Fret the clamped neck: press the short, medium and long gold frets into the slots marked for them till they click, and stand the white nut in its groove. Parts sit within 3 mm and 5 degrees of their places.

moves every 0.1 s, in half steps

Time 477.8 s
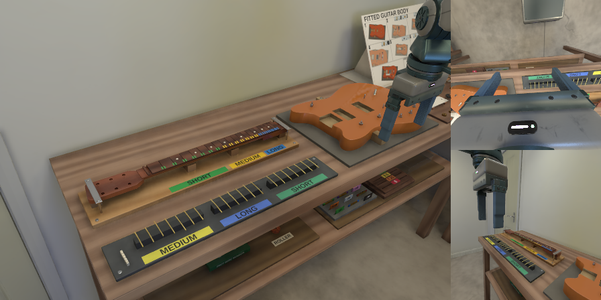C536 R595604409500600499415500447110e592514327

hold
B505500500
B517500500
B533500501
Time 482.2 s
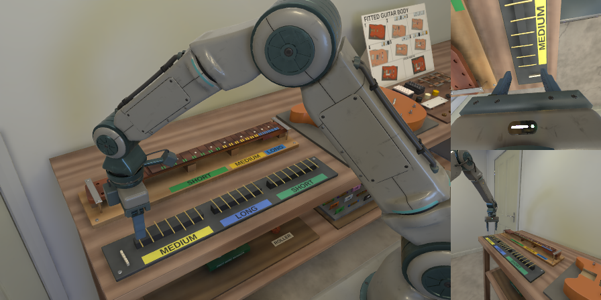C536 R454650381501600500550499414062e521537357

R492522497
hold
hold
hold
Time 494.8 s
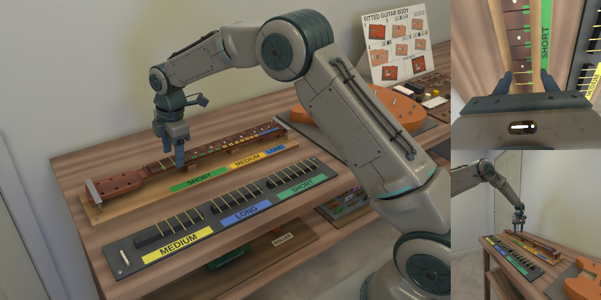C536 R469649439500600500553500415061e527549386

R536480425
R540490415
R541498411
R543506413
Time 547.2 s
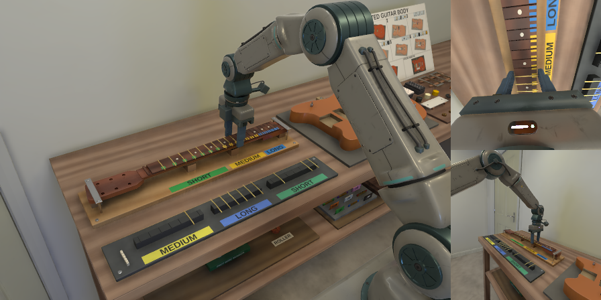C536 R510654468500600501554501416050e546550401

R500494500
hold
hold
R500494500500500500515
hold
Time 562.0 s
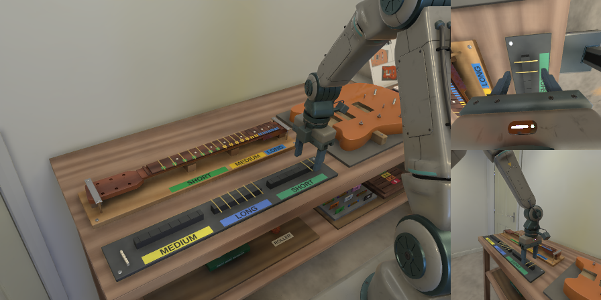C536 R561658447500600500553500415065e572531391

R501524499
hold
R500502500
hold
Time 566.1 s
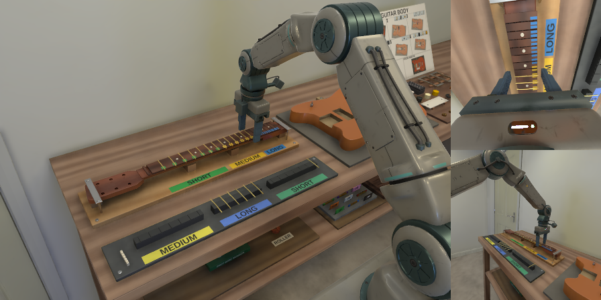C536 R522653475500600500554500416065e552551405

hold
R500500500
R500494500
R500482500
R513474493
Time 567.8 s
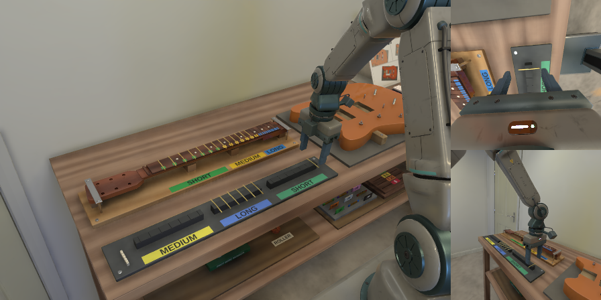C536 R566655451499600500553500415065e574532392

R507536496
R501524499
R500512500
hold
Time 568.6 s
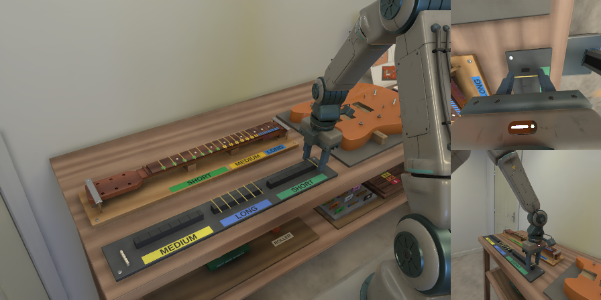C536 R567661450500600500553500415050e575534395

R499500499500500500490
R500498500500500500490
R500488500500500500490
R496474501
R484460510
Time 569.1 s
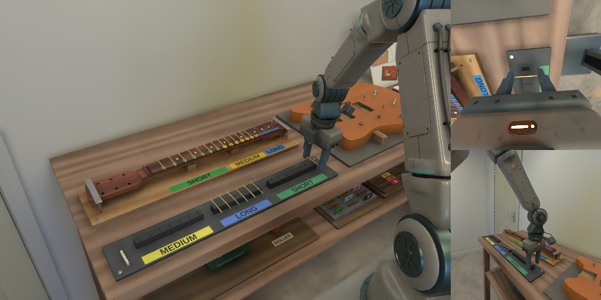C536 R566658450500600500553500415050e575533393

R467452521
R443454537
R425462549
R412472556
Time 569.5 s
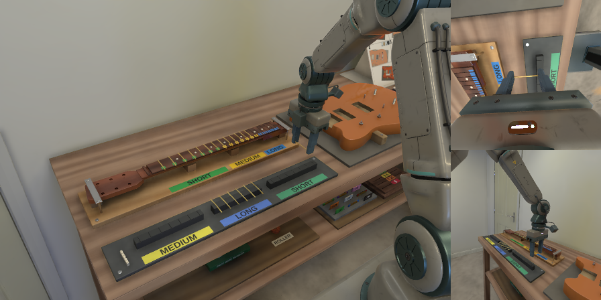C536 R556649457500600500553500415050e570533392

R411480558e450532527
R411488558
R411496558
R418502553
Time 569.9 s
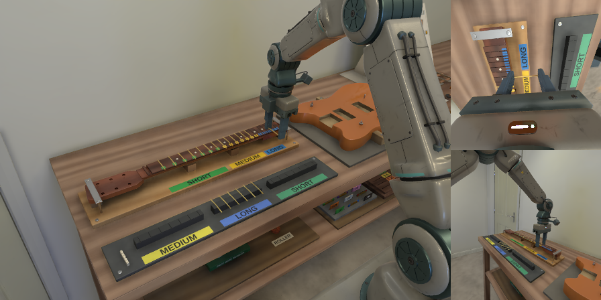C536 R537646470500600500553500415050e560541399

R428508546
R448514532
R467520521
R487514510
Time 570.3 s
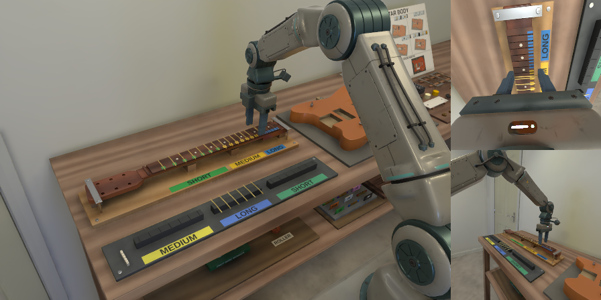C536 R526649477500600500553500415050e554549404

hold
hold
hold
R500500500
R500506500
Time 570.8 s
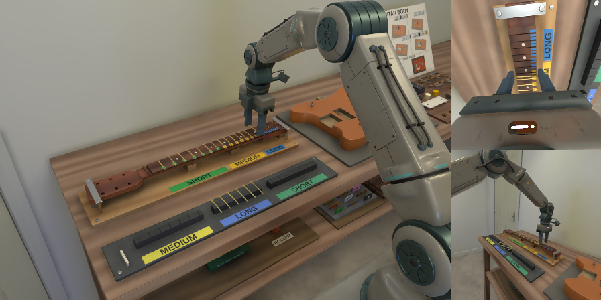C536 R525650477500600500553500416050e554550405

R500514500
R500522500
R500520500
R500520500
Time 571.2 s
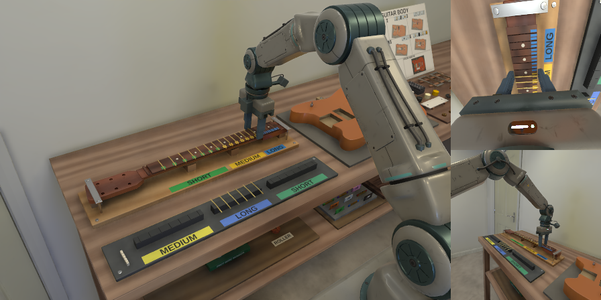C536 R525653477500600500553500416050e554551406

R500520500
R500518500
R500502500
R500496500
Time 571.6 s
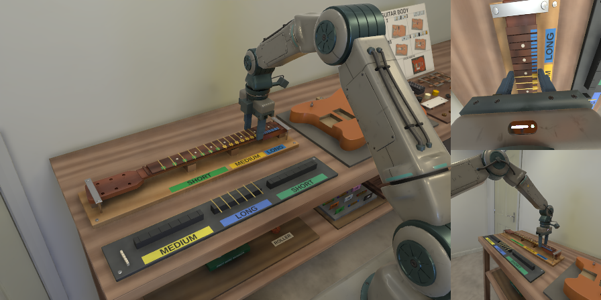C536 R525654477500600500553500416050e554552406

R500494500
hold
hold
R500494500500500500519
hold
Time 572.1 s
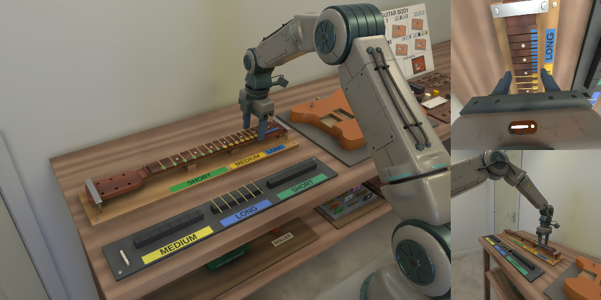C536 R525653478500600500553500416069e554551406

hold
hold
R500496500
R501482499
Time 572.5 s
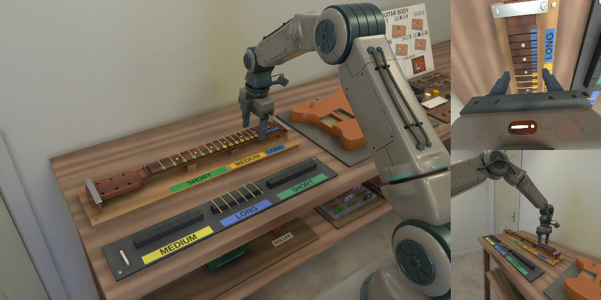C536 R525652477500600500553500416069e554551406

R496474487
R487472462
R475478435
R466484415
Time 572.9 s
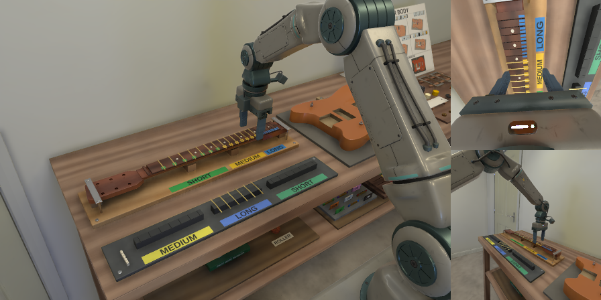C536 R522647468500600500553500416069e553545400

R464492404
R462496399
R461498401
R461502401
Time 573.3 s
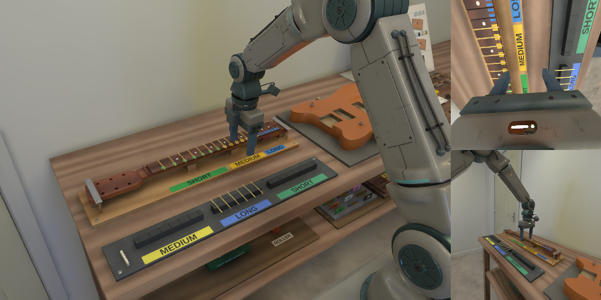C536 R514646447500600500553500415069e551535389

R461506401
R462508399
R464512401e480478452
R462514402e479482453
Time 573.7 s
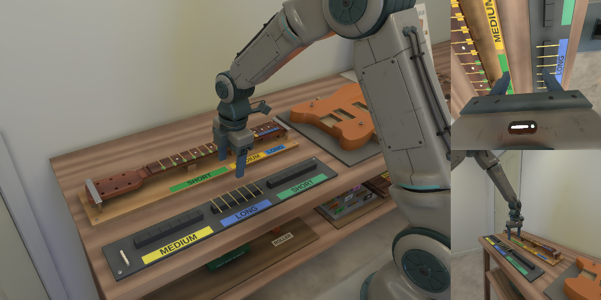C536 R506648427500600500553500415069e548530378

R462520405e478488460
R464528409e476494467
R471536425e473502479
R480540449e473510493
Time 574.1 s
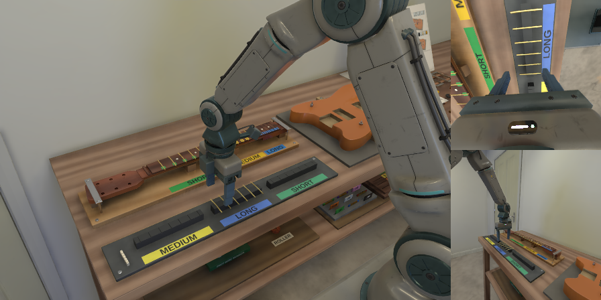C536 R499654409500600500553500415069e543528371

R490540473
R497536489499500501500
R499524499
hold
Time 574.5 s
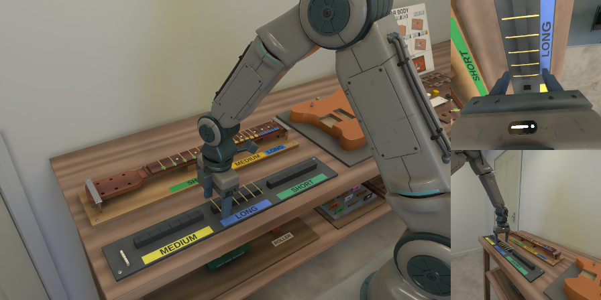C536 R498661407500600500553500415069e539531373

hold
hold
hold
R500500500500500500460
R500500500500500500460
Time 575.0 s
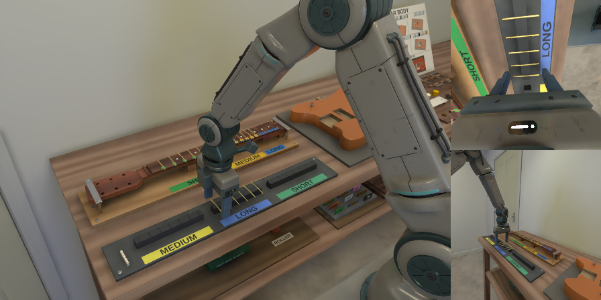C536 R498661407500600500553500415054e539531373

R500500500500500500460
R500500500500500500490
R500498500500500500490
R500488500500500500490
R503476503
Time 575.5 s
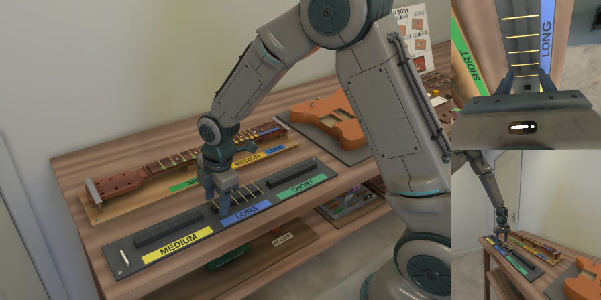C536 R498660407500600500553500415054e539531373

R510462521
R520456545
R531458574
R541468592
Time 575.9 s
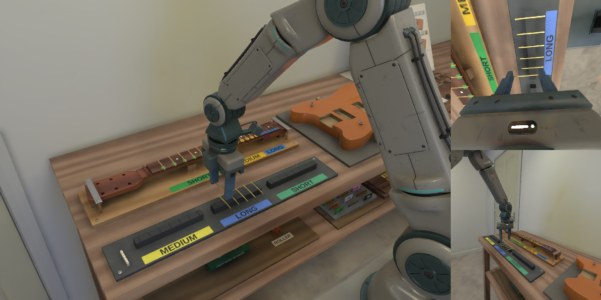C536 R502652416500600500553500415054e545528373

R543476603
R543482606
R543486606
R543488606
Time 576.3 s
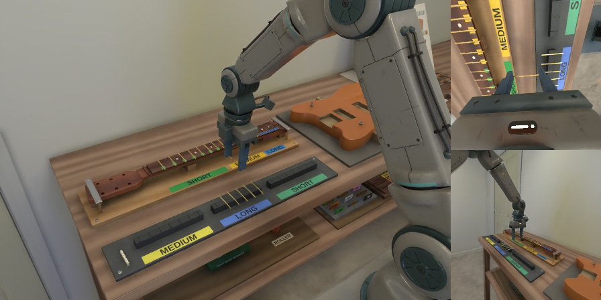C536 R511647437500600499553500415054e550532383

R545492605
R545496605
R545498605e508540551
R543500603e507544552
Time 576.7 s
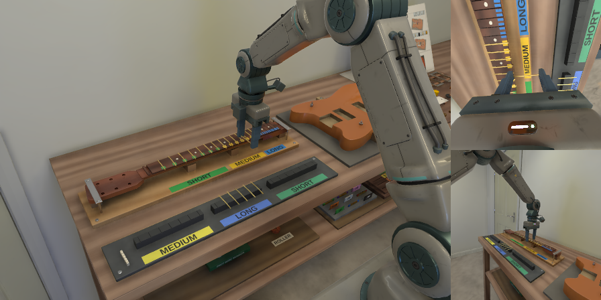C536 R520646459500600499553500415054e553539394

R539506596e510546552
R535510584e513546550
R527516561e508540537
R515516538e506530525
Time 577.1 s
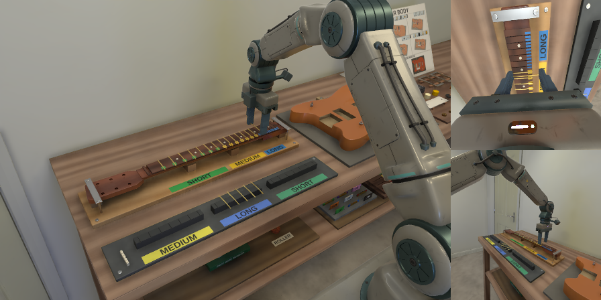C536 R527648477499600499553500415054e555548404

R507510518
R503504506501500499500
R500500500
hold
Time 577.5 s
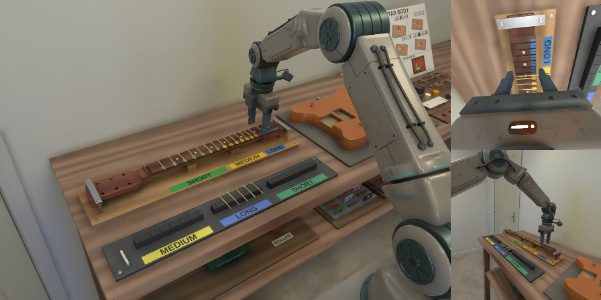C536 R528650479500600500554500416054e555550406

hold
hold
R500510500
R500520500
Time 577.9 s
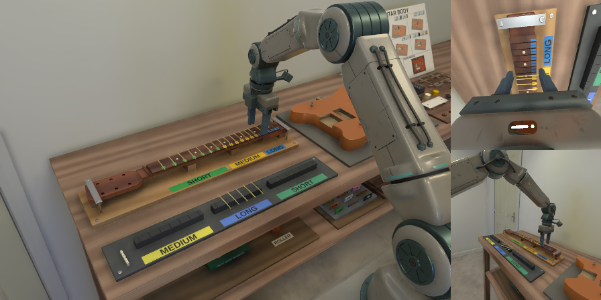C536 R528651479500600500554500416054e555551406

R500524500
R500520500
R500518500
R500522500
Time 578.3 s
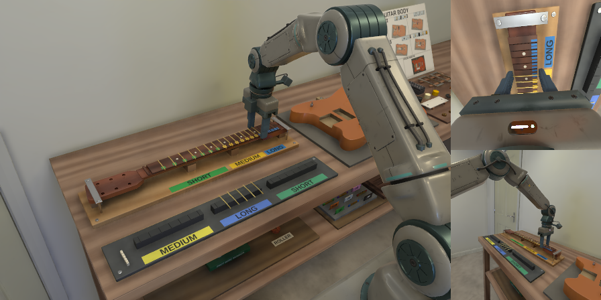C536 R528653479500600500553501415054e555552407

R500512500
R500498500
R500494500
hold
hold
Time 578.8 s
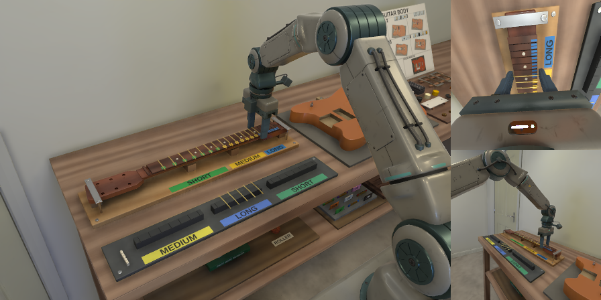C536 R528654479500600500553500416054e555552407

R500494500500500500515
hold
hold
hold
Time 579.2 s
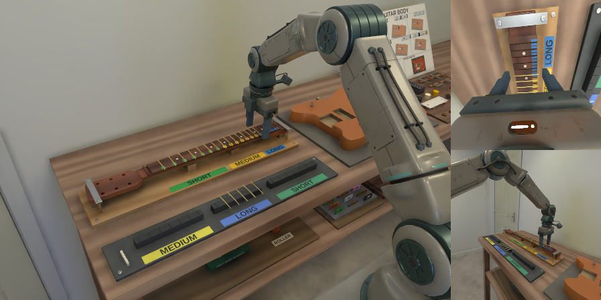C536 R528653479500600500553500415069e555552407

R500494500
R501482499
R496474487
R486474463
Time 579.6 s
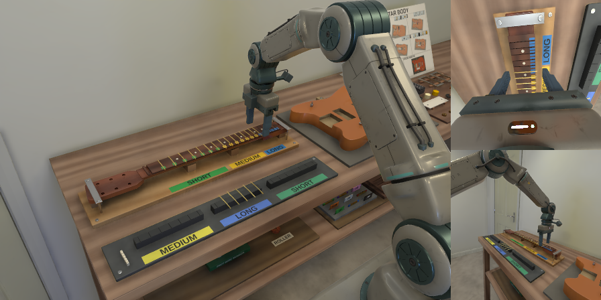C536 R527649478500600500553500415069e555550405

R476478436
R471484416
R466490407
R465496402
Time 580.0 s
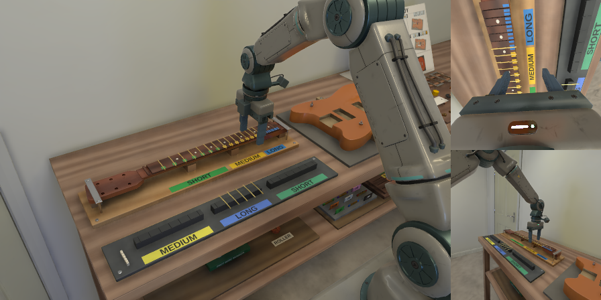C536 R521646460500600500553500415069e554540395

R464500401
R465502402
R465504402
R465508402
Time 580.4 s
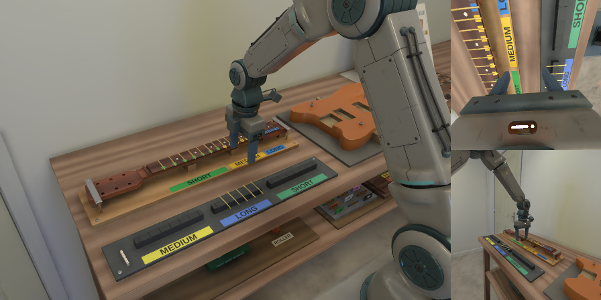C536 R514647440500600500553500415069e551532384

R465512402
R467516404
R466522407
R468528411
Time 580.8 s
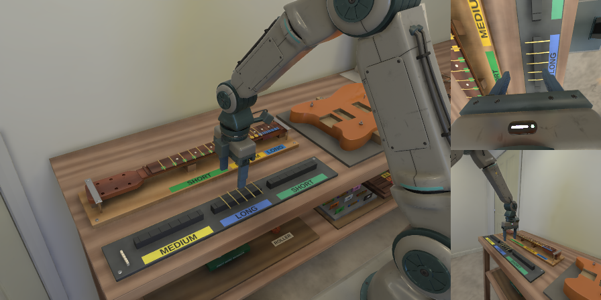C536 R507651420500600500553500415069e548528376

R472534426
R482540450
R492540475
R497534492e479514507
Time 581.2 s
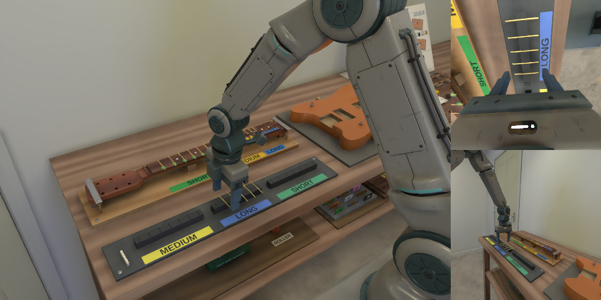C536 R504659411500600500553500415069e543529374

R500524497
hold
hold
hold
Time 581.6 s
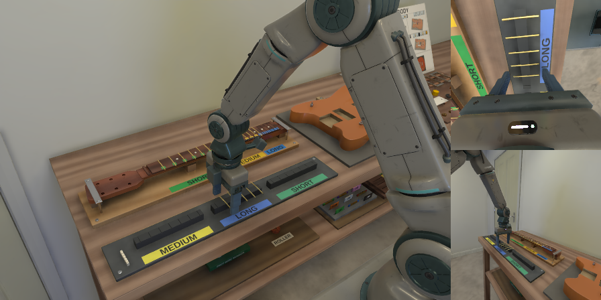C536 R504661410500600500553500415069e541531374

R500500500500500500460
R500500500500500500460
R500500500500500500460
R500500500500500500490
R500494500500500500490
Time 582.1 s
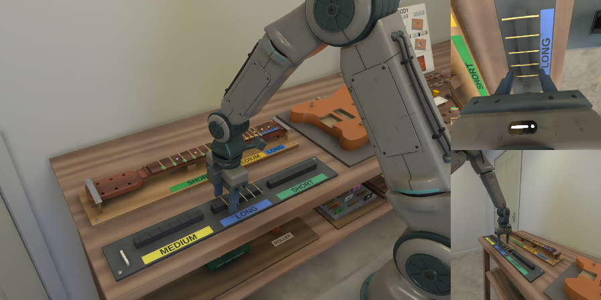C536 R504661410500600500553500415054e541531374

R500482500500500500490
R506468511
R513458533
R522456557
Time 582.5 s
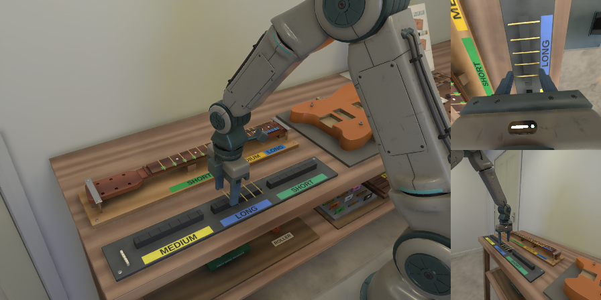C536 R505655413500600500553500415054e544528373

R532460581
R538466595
R541474601
R541480603
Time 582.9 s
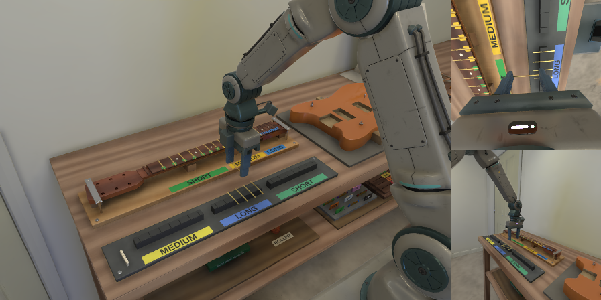C536 R512648432500600500553500415054e550529379

R541482603
R541484603
R542488602
R542490602
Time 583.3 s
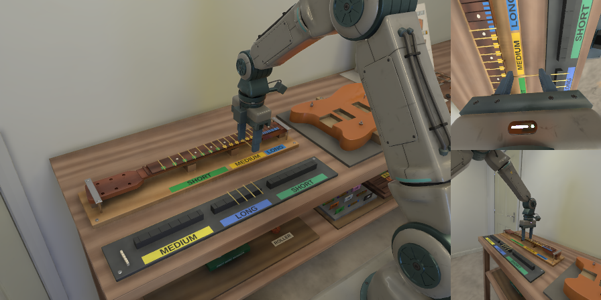C536 R520644453500600500553499415054e554535390

R541492603
R538494598
R535498589
R529502572e504540538
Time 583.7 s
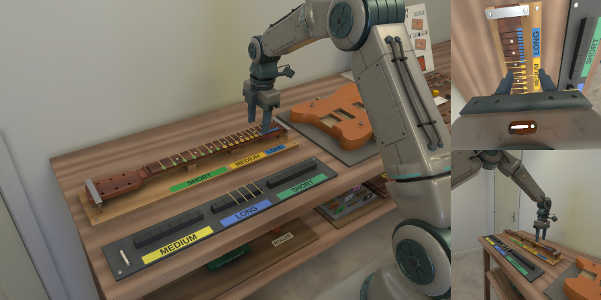C536 R528643473500600499553499415054e557544401

R521506552
R511508531
R504504513
hold
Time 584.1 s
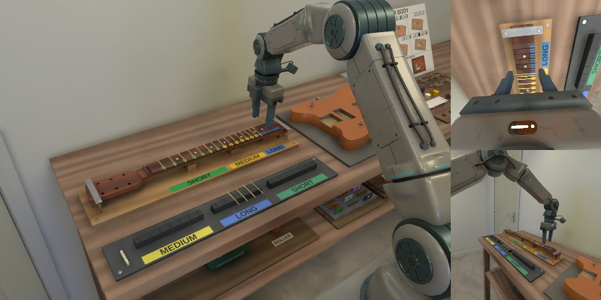C536 R531645481500600500553500416054e557549405

hold
hold
hold
R500518500
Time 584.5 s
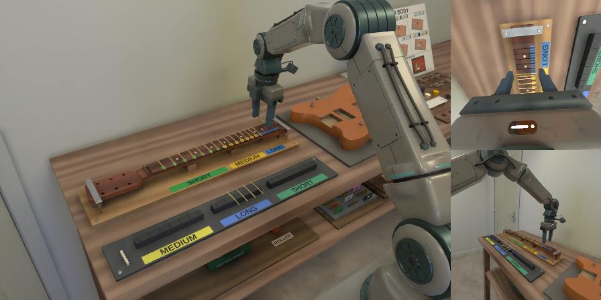C536 R531645481500600500553500415054e557549405

R499536501
R499542501
R500534500
R501524499
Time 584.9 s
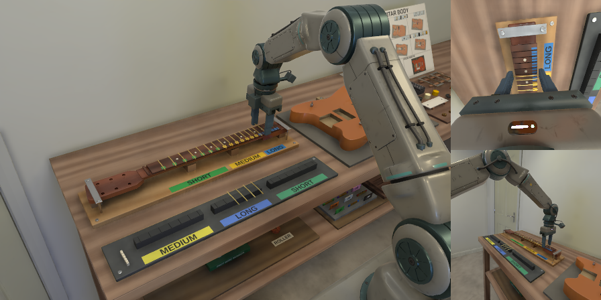C536 R531652481500600500553500415054e557552407

R500520500
R500520500
R500522500
R500510500
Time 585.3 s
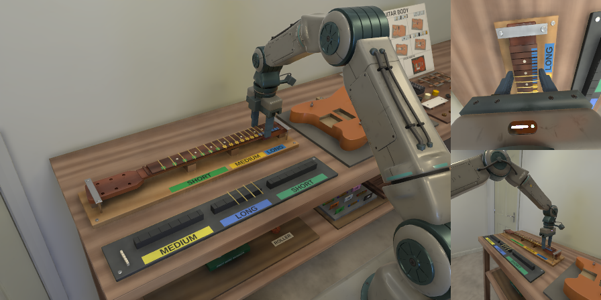C536 R531654481500600500553500415054e556553408

R500498500
R500494500
hold
hold
R500494500501500501515
